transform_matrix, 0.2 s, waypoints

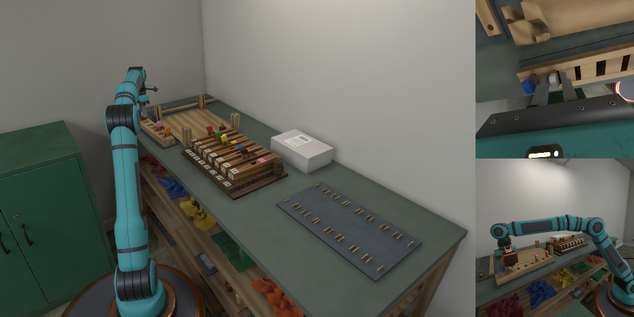R 389 816 931, 0 0 -100, 11 -99 0, 24. Base. Camera -12 -847 1610, 45 73 -51, 85 -53 -1
matrix: 0.994 0.106 0.000 0.389 0.106 -0.994 -0.004 0.816 -0.001 0.004 -1.000 0.931; gripper: 0.024
base: 0.000 0.000 0.000

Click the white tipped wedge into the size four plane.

matrix: 0.993 0.115 -0.010 0.390 0.115 -0.993 -0.004 0.816 -0.010 0.003 -1.000 0.930; gripper: 0.000
